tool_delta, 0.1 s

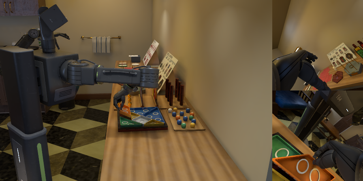R -95 531 1307, 3 100 0, -100 3 -9, 0, tips 13 35 104, 20 45 105, 4 45 105, -9 36 47, -19 35 42. L -511 209 1728, 57 76 30, -67 64 -36, 81, tips 13 10 103, 18 -89 104, 3 -90 105, -11 -90 102, -24 -88 86. Base. Camera 606, 0 31 95, 100 0 0

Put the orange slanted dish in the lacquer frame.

R500500505504500499500t506532481i496484492m500484490r500500500l500500500 L500500500 B500500500
